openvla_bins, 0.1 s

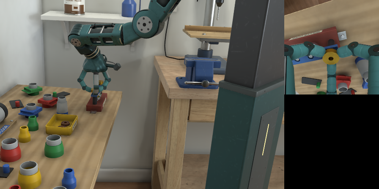R -187 -5 1293, -6 94 33, -74 18 -65, 24, tips 0 -22 136, 17 10 135, -17 10 136. Base. Camera 501, 6 -94 -33

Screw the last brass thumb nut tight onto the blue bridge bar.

128 128 128 125 170 143 17 128 128 128 128 128 128 128 128 128 128 128 128
